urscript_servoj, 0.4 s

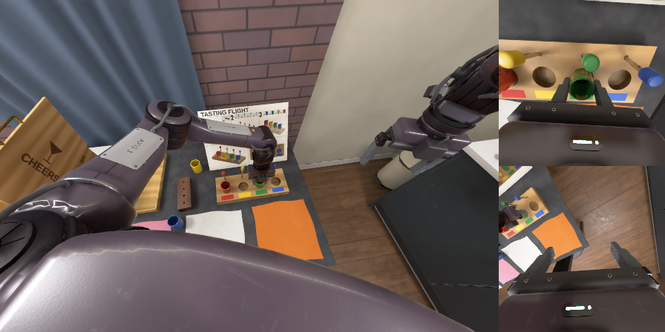R joints -28 135 37 115 -71 35 146, 438 -266 405, 0 0 -100, 0 -100 0, 110. L joints 77 13 -113 71 -62 -5 -9, 494 61 57, 0 0 -100, 36 -93 0, 45. Torso joints 852. Base. Camera 125 16 750, 53 14 -84, 25 -97 0
servoj([-0.4929, 2.3603, 0.6526, 1.9996, -1.2469, 0.6038, 2.5477]) # right
rq_move(0) # right
servoj([1.3434, 0.2309, -1.9674, 1.2421, -1.0741, -0.0793, -0.1633]) # left
rq_move(151) # left
set_torso([0.852])
set_base([0.000, 0.000, 0.0000])

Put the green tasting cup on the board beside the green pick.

servoj([-0.4944, 2.3617, 0.6525, 1.9973, -1.2463, 0.6043, 2.5468]) # right
servoj([1.3397, 0.2277, -1.9679, 1.2345, -1.0715, -0.0795, -0.1666]) # left
rq_move(163) # left
set_base([0.000, 0.000, 0.0003])
